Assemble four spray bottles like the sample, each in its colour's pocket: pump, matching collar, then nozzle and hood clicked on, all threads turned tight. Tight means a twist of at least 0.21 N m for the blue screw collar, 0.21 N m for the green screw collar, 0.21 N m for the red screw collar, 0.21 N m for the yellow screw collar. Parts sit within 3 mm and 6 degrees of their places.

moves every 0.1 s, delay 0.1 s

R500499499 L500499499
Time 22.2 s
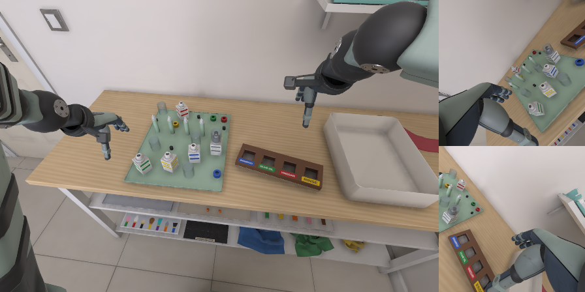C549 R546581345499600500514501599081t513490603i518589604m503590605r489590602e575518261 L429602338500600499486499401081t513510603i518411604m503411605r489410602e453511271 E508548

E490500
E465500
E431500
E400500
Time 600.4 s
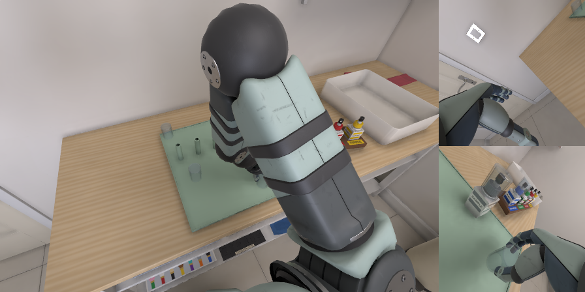C549 R532641336500600500592500539037t513513605i520562605m505563605r491534555e503527302 L373602269501600500554499416081t513510603i518411604m503411605r489410602e435511233 E467548

R501490499t500511498i499497499m500497498r500500498
R502479499500499500500t501519497i499495499m500495498
R503468500500498500500t501518496i499493498m500493497r500500497
R505459502500497500500t501518496i499490498m500490497
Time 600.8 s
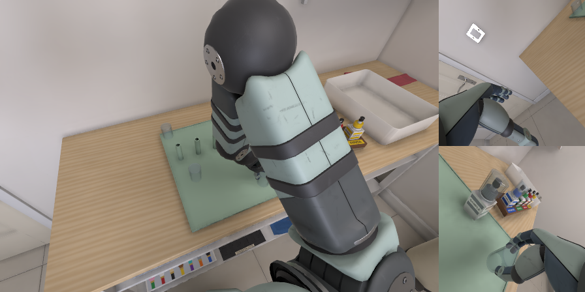C549 R532637336500600500592500539035t513515604i520562605m505562605r491534554e504524298 L373602269501600500553499416081t513510603i518411604m503411605r489410602e435511233 E467548

R511451507500495500500r500500498
R518448512500493500500r500500498
R527453520500492500500m500491498r500500498
R535461527500491500500
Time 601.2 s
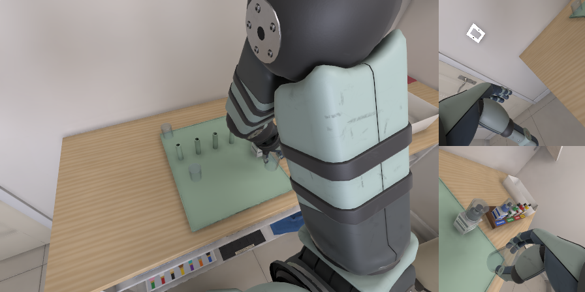C549 R536617340500600500589500546034t513515604i520561605m505562605r491534551e514512285 L373602269501600500553499416081t513510603i518411604m503411605r489410602e435511233 E467548

R541472534500489500500r500501498
R544482537500488500500
R546491538500488500500e529504522
R547497538500488500500r500501498e523508526
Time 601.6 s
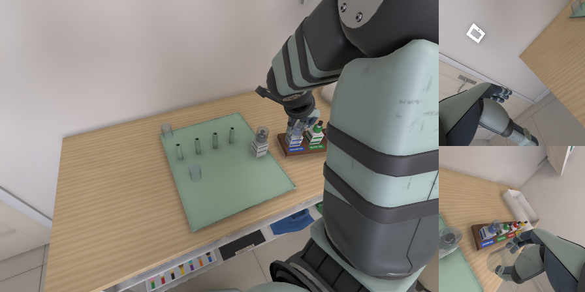C549 R552604354500600500581501559034t513515604i520561605m505562605r491535549e528508285 L373602269501600500553499416081t513510603i518411604m503411605r489410602e435511233 E467548

R547501538501488500500e526512528
R546503538501488500500
R542506534501489499500
R535508528501491499500
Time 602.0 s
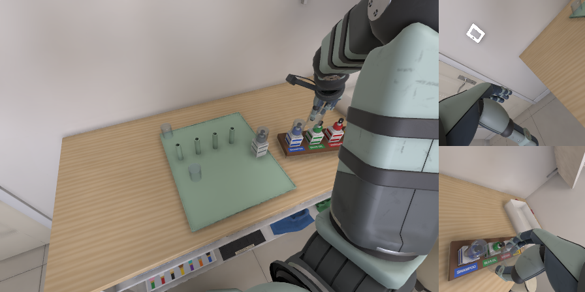C549 R572604371499600500569501572034t513515604i520561605m505562605r491536547e541513296 L373602269501600500553499416081t513510603i518411604m503411605r489410602e435511233 E467548

R524510519501494500500
R513511511500496500500
R505507504
R501502500501499500500
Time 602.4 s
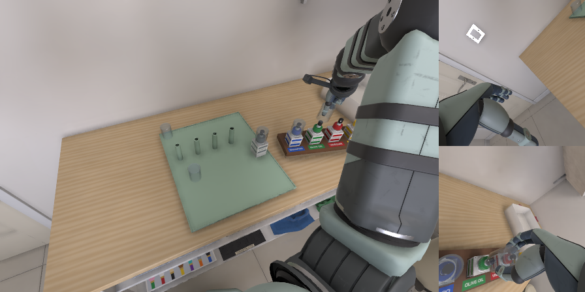C549 R583609380499600500562501579034t513515604i520561605m505562605r491536547e549519304 L373602269501600500553499416081t513510603i518411604m503411605r489410602e435511233 E467548

hold
hold
hold
hold
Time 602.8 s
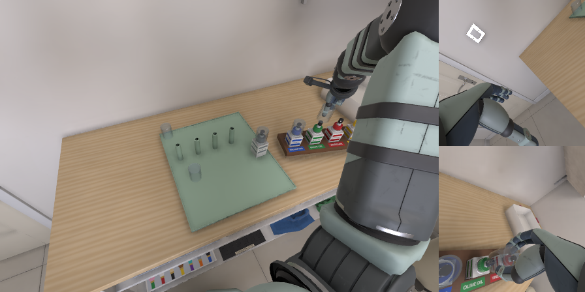C549 R584610381499600500561500579034t513515604i520561605m505562605r491536547e550519304 L373602269501600500554499416081t513510603i518411604m503411605r489410602e435511233 E467548

R499498498
R498498497
hold
hold
hold
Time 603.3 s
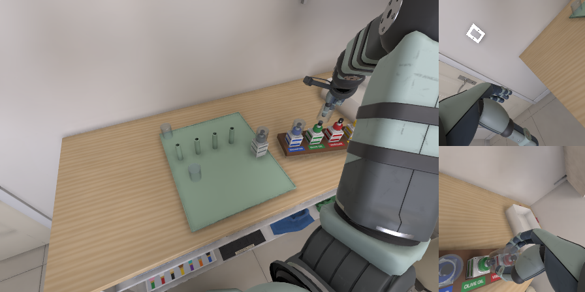C549 R584610380499600500561500579034t513515604i520561605m505562605r491536547e550519304 L373602269501600500553499416081t513510603i518411604m503411605r489410602e435511233 E467548

R499508500499500499500
R498518500
R499526500
R500528499
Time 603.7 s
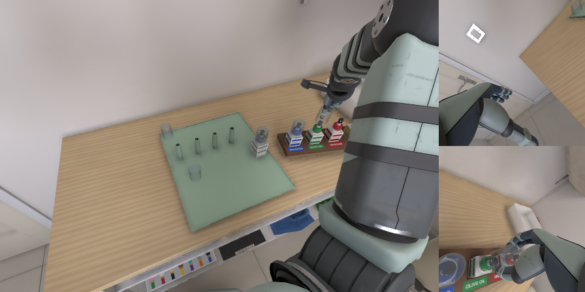C549 R583613381500600500561500579034t513515604i520561605m505562605r491536547e550521306 L373602269501600500554499416081t513510603i518411604m503411605r489410602e435511233 E467548

R500523499
R500515499
R500506498
R499501498t502518496
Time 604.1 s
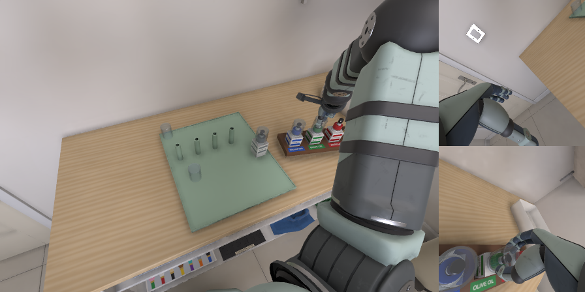C549 R583624380500600499561501579034t513515604i520561605m505562605r491536547e551526311 L373602269501600500553499416081t513510603i518411604m503411605r489410602e435511233 E467548

hold
hold
R500499499499501500500t502513498i499493499m500493498
Rt500505500i500498500m500498500
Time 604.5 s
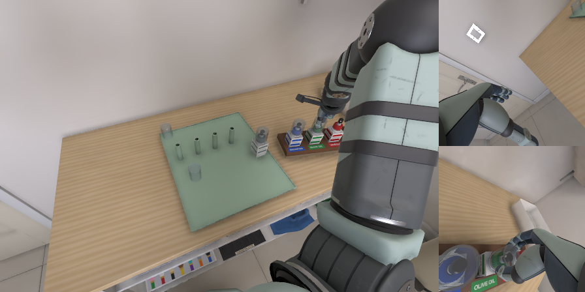C549 R583624380500600500561500579034t513515604i520561605m505562605r491536547e551526311 L373602269501600500554499416081t513510603i518411604m503411605r489410602e435511233 E467548

Rt499500500i500501500m500501500
Rt499500500
Rt500500499i500501500m500501500
R500498499t500499500i500501500m500501500
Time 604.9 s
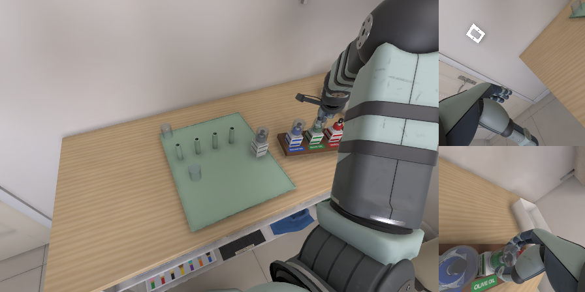C549 R583624380500600499562501578037t512513605i520563605m505563605r491536547e551526312 L373602269501600500554499416081t513510603i518411604m503411605r489410602e435511233 E467548

R500491499t500497500i500503500m500503500
R499481498501499500500t500493500i500507500m500508500r500499502
R494474496501498500500t500492500i500510500m500509500r500499504
R486472492500496500500t500494500r500499504
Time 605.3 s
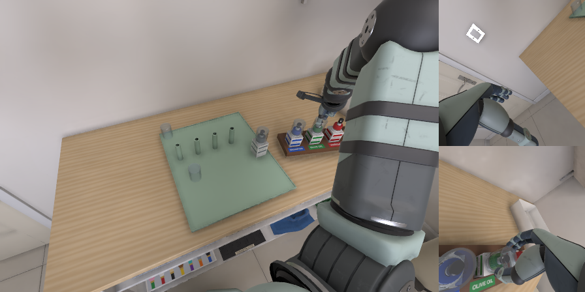C549 R583620380500600499561501579044t512510604i520566605m505567606r491536547e550524309 L373602269501600500553499416081t513510603i518411604m503411605r489410602e435511233 E467548

R469480487500491500500r500499505
R453489482500487500500r500499504
R445495480500485500500r500499504
R443498479500485500500t500501500r500500502
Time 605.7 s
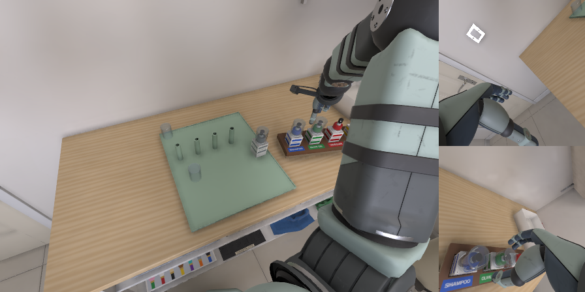C549 R571612376500600499551501586057t512504604i520574605m505573605r491534553e545516302 L373602269501600500554499416081t513510603i518411604m503411605r489410602e435511233 E467548

R443499478500484500500
R443499478500484500500
R443499479500484501500
R443499479500485501500
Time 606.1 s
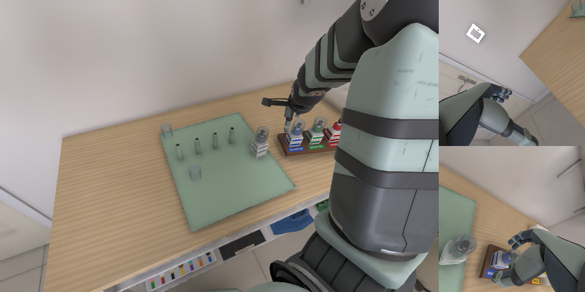C549 R546612367500600499530501595056t512505604i520574605m505573605r491534555e536511294 L373602269501600500554499416081t513510603i518411604m503411605r489410602e435511233 E467548

R442499479500485500500
R442500479500484500500
R443501479500484501500
R444502479500484501500
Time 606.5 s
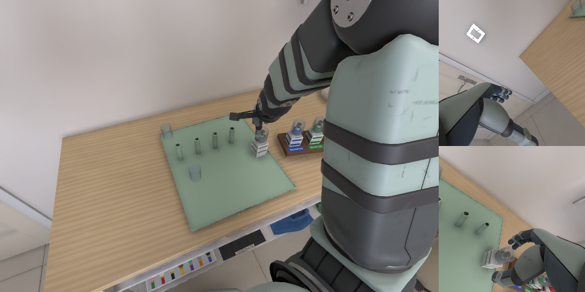C549 R521612358500600499507501600056t512505604i520574605m505573605r491534555e526509287 L373602269501600500554499416081t513510603i518411604m503411605r489410602e435511233 E467548

R444505479500484500500
R444508479500485500500
R445513480500485500500
R448519481500485500500
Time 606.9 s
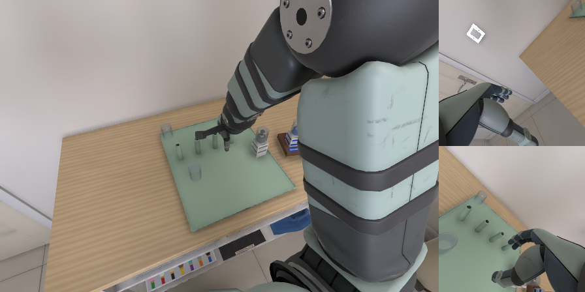C549 R496614349500600499483501599056t512505604i520574605m505573605r491534555e515510282 L373602269501600500554499416081t513510603i518411604m503411605r489410602e435511233 E467548

R458526485500487501500e480514515
R470530489500490501500e487516524
R484527494500494501500e489515523
R493521497500496500500
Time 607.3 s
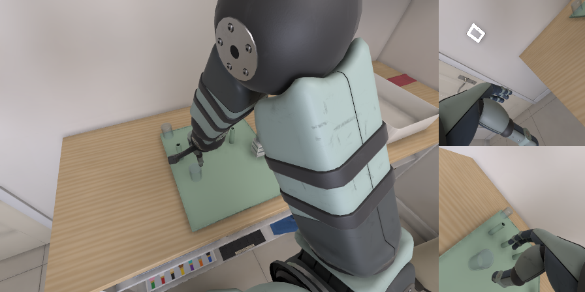C549 R478625343500600499465501594056t512505604i520574605m505573605r491534555e507516287 L373602269501600500554499416081t513510603i518411604m503411605r489410602e436511233 E467548

R498511498
hold
R501500499
hold
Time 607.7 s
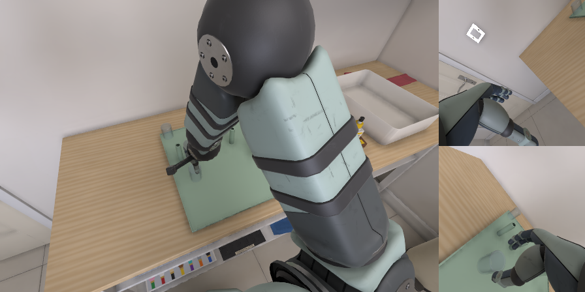C549 R476631342500600499462501592056t512505604i520574605m505573605r491534555e503520291 L373602269501600500554499416081t513510603i518411604m503411605r489410602e435511233 E467548

R502501500
R502505500500500501500
R502510500
R502516500
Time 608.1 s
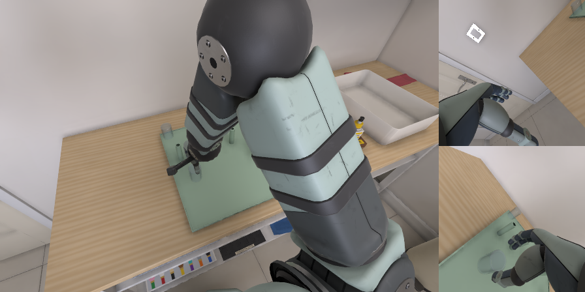C549 R476632342499600499462501592056t512505604i520574605m505573605r491534555e503520292 L373602269501600500554499416081t513510603i518411604m503411605r489410602e435511233 E467548

R501520500
R501518500
R501513500
R501507499
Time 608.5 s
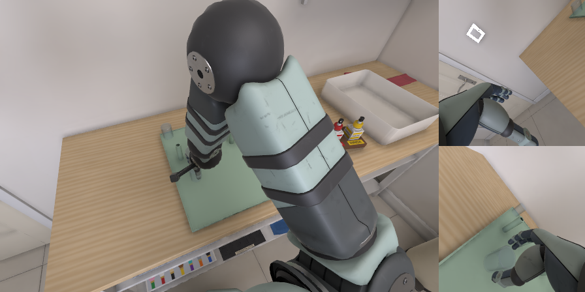C549 R476640342499600499462501592056t512505604i520574605m505573605r491534555e500526296 L373602269501600500554499416081t513510603i518411604m503411605r489410602e435511233 E467548

hold
hold
hold
hold
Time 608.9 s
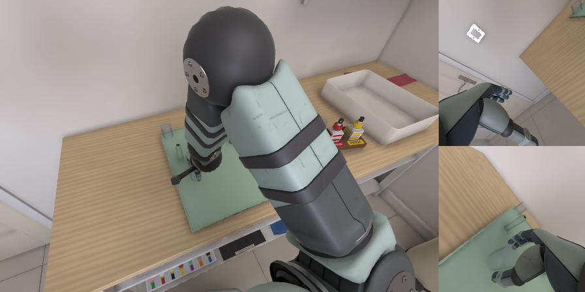C549 R476642342499600499462501592056t512505604i520574605m505573605r491534555e499527297 L373602269501600500554499416081t513510603i518411604m503411605r489410602e435511233 E467548

hold
R501499500
R502499501
hold
R501500500
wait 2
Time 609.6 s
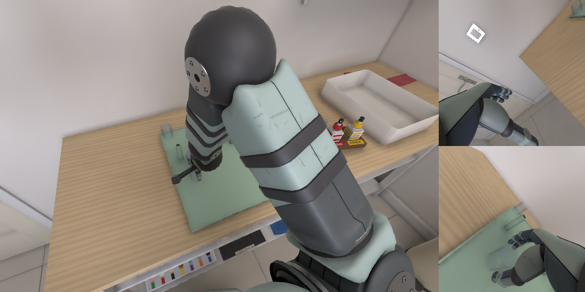C549 R476642342499600499462501592056t512505604i520574605m505573605r491534555e499527298 L373602269501600500554499416081t513510603i518411604m503411605r489410602e435511233 E467548

R500499498t500504500i500497500m500496500
R500499497t500505500i500495500m500495500
R500499497t500505500m500495500
Rt500505500i500495500m500495500
Rt500504500i500495500m500495500
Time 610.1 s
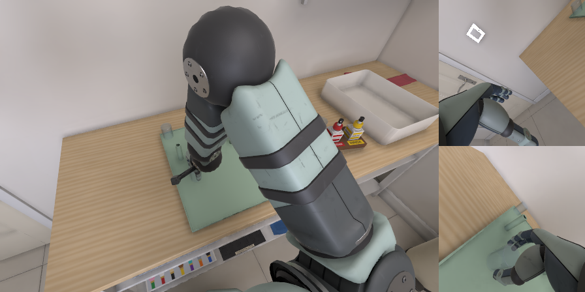C549 R476641342499600499462501592048t512509604i520570605m505569605r491534555e499527297 L373602269501600500554499416081t513510603i518411604m503411605r489410602e435511233 E467548

Rt500504500i500495500m500495500
Rt500504500i500495500m500494500
Rt500504500i500495500m500495500
Rt500499500i500495500m500499500
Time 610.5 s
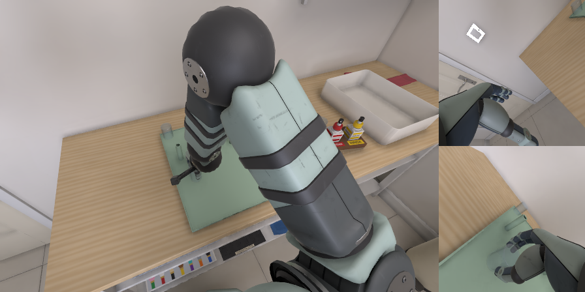C549 R476641341499600499462501592038t512513605i520564605m505564606r491534555e499527297 L373602269501600500554499416081t513510603i518411604m503411605r489410602e435511233 E467548

R501497500t500501500i499499500m500498499
R501489500t501508499i499497499m500496498r500500499
R503479500500501500500t501516497i499495499m500493498r500500497
R507467500500502500500t501520496i499493498m500492498
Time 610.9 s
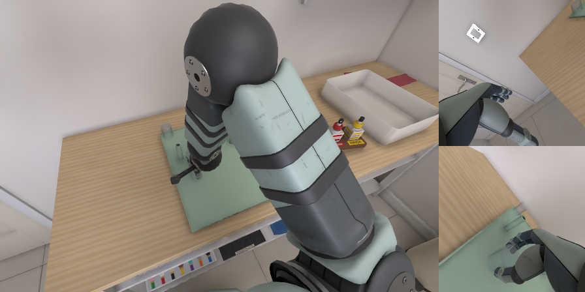C549 R476640342499600499462500592037t512512605i520562605m505562605r491534555e500525296 L373602269501600500554499416081t513510603i518411604m503411605r489410602e435511233 E467548

R512457501500503500500
R523452506500505500500i499491498m500490497r500500498
R535453510500507500500r500500498
R546461513500508500500r500500498
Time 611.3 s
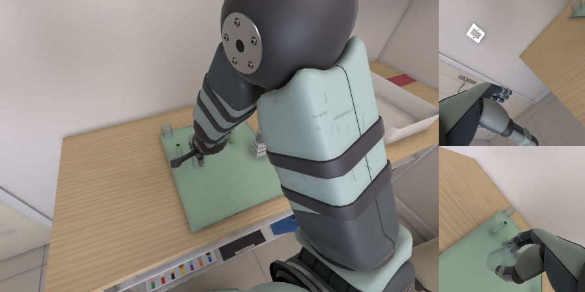C549 R481623343499600499466500594034t513515604i520562605m505562605r491534552e510514287 L373602269501600500553499416081t513510603i518411604m503411605r489410602e436511233 E467548

R553470516500508500500
R557479518500509500500r500501498
R559486518499509500500
R560492518500509499500
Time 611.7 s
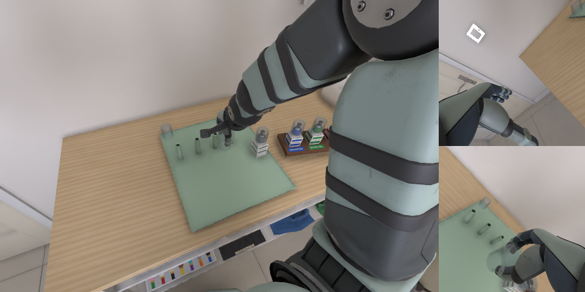C549 R502609350499600500478500598034t513515604i520561605m505561605r491534550e528507282 L373602269501600500553499416081t513510603i518411604m503411605r489410602e435511233 E467548

R561495519500509499500r500501498e517501505
R561497519500509500500e498503507
R560498519500509500500e488505513
R560499519501510499500e488508520
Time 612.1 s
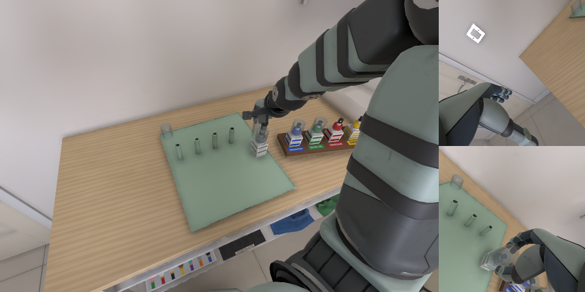C549 R528607359499600499491501600034t513515604i520561605m505561605r491535548e536507284 L373602269501600500553499416081t513510603i518411604m503411605r489410602e435511233 E467548

R561499518501510499500e490512526
R561499518501509500500e497514529
R561498518501509500500e514514527
R562499518500509500500e528513523
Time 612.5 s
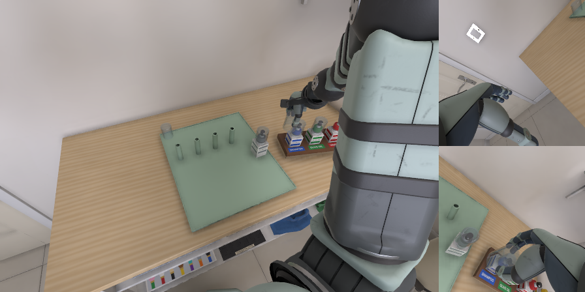C549 R554607367500600500505500600034t513515604i520561605m505561605r491536547e534512294 L373602269501600500553499416081t513510603i518411604m503411605r489410602e435511233 E467548

R562500518500509500500
R561500518500509499500
R559499518500510499500
R553499517501509500500
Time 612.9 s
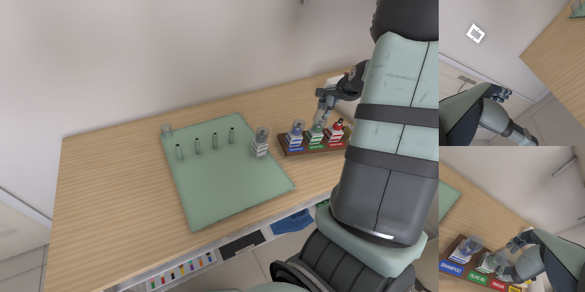C549 R581607376500600500518500598034t513515604i520561605m505561605r491536547e547518303 L373602269501600500553499416081t513510603i518411604m503411605r489410602e435511233 E467548

R546501514501507500500
R534505509501505499500
R520508505500504499500
R508505502
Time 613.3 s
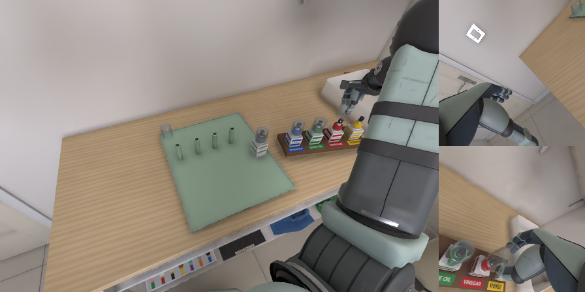C549 R601608382500600500529500596034t513515604i520561605m505561605r491536547e559525308 L373602269501600500553499416081t513510603i518411604m503411605r489410602e434511233 E467548

hold
hold
hold
hold
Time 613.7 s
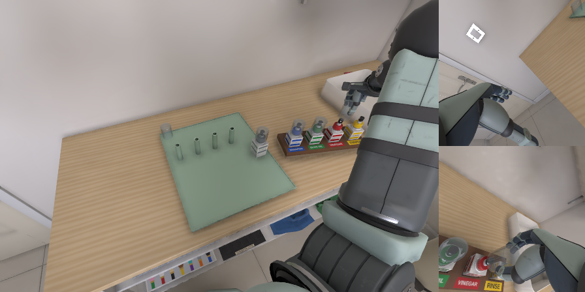C549 R603610383500600500531500595034t513515604i520561605m505561605r491536547e560527309 L373602269501600500554499416081t513510603i518411604m503411605r489410602e435511233 E467548

hold
hold
R499498498
hold
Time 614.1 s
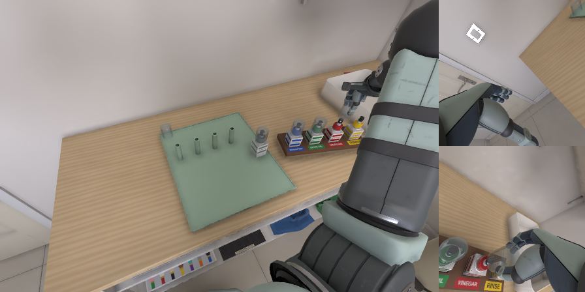C549 R603610383500600500531500595034t513515604i520561605m505561605r491536547e560527309 L373602269501600500554499416081t513510603i518411604m503411605r489410602e435511233 E467548

hold
hold
R499505499
R498512500
R498519499
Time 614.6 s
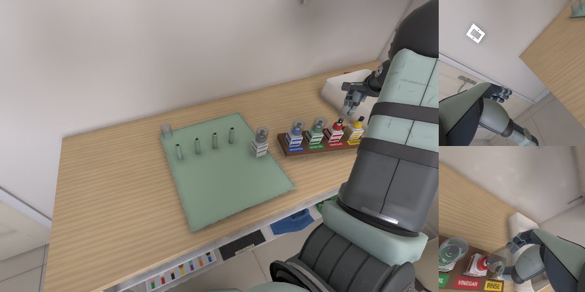C549 R603610383501600500531500595034t513515604i520561605m505561605r491536547e560527309 L373602269501600500554499416081t513510603i518411604m503411605r489410602e435511233 E467548

R499523499
R500522499
R500518499
R500513499
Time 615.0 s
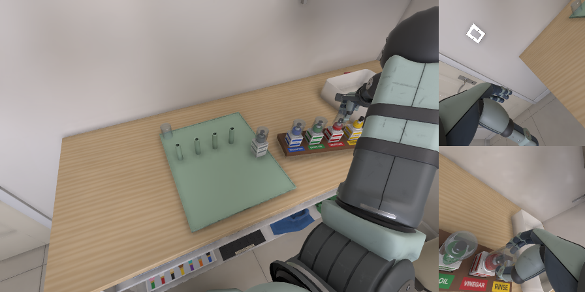C549 R602620383500600500531500595034t513515604i520561605m505561605r491536547e561531312 L373602269501600500554499416081t513510603i518411604m503411605r489410602e435511233 E467548

R499509498
hold
hold
hold
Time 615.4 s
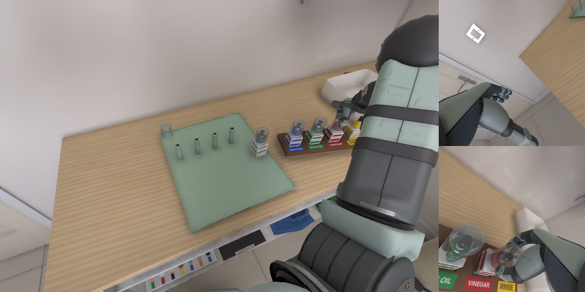C549 R602624383501600500531500595034t513515604i520561605m505561605r491536547e562533314 L373602269501600500554499416081t513510603i518411604m503411605r489410602e435511233 E467548

Rt500513497i500494499m500493498
Rt500505500i500498500m500498500
Rt500499500i500501500m500501500
hold
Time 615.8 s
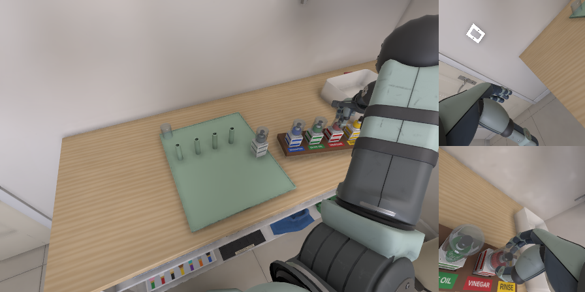C549 R602624383500600500531500595036t512513604i520562605m505562606r491536547e562533314 L373602269501600500554499416081t513510603i518411604m503411605r489410602e435511233 E467548

Ri500501500m500501500
R500498499t500499500i500501500m500501500
R500490499t500497500i500503500m500503500
R498481499t500493500i500507500m500508500r500499502
R491475499500499500500t500492500i500509500m500510500r500499504
R482474498500497500500t500495500r500498505
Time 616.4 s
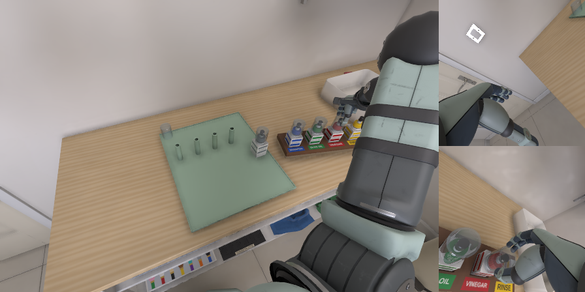C549 R602621383500600500531500595044t512510604i520566605m505566606r491535547e561531313 L373602269501600500553499416081t513510603i518411604m503411605r489410602e434511233 E467548

R465481500500495500500r500499505
R449490501500494500500m500501500r500500504
R440495502500493500500r500500503
R438497502500492500500
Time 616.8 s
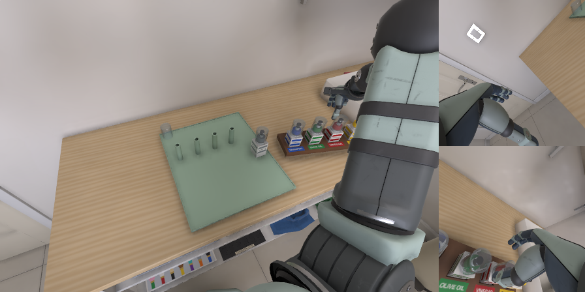C549 R588613384500600500525500597056t512505604i520573605m505574605r491534553e552525310 L373602269501600500554499416081t513510603i518411604m503411605r489410602e434511233 E467548

R438498502500492500500
R438499502500492500500
R438499502500492500500
R438499501500492500500
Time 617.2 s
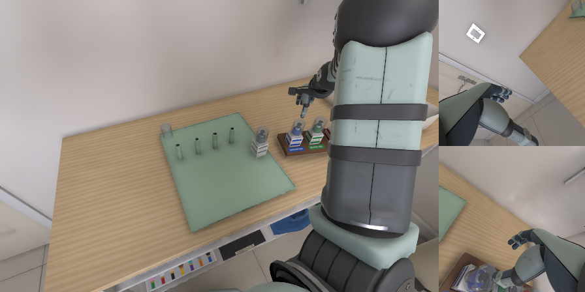C549 R561612385501600500513500599056t512505604i520573605m505574605r491534555e538521308 L373602269501600500554499416081t513510603i518411604m503411605r489410602e435511233 E467548

R438498502500492501500
R438498502500492501500
R438499502500493500500
R438499502500493500500
